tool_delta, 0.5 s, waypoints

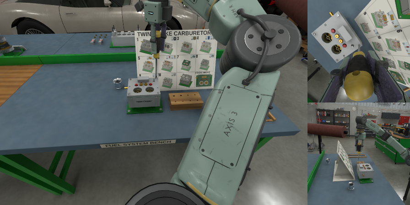R 12 213 523, 0 100 0, 51 0 86, 30. Base. Head 13 45. Camera 1333, 0 70 71, 100 0 0

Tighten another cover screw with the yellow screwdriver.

R500500494501500439492 B501500500 E497499
